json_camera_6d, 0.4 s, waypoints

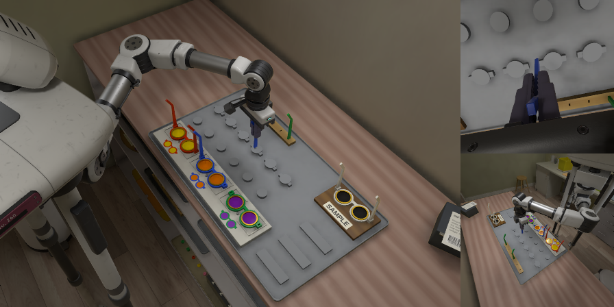R 78 -63 1366, 2 64 77, -56 -63 54, 5. Base. Camera 1134, -1 -65 -76
{"arm": {"position": [0.078, -0.063, 1.366], "rotation": [-0.829, 0.438, -0.348, -0.559, -0.630, 0.538], "gripper": 0.005}, "base": [0.000, 0.000, 0.000]}

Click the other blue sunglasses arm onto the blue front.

{"arm": {"position": [0.018, -0.002, 1.314], "rotation": [-0.828, 0.426, -0.364, -0.561, -0.624, 0.544], "gripper": 0.000}, "base": [0.000, 0.000, 0.000]}
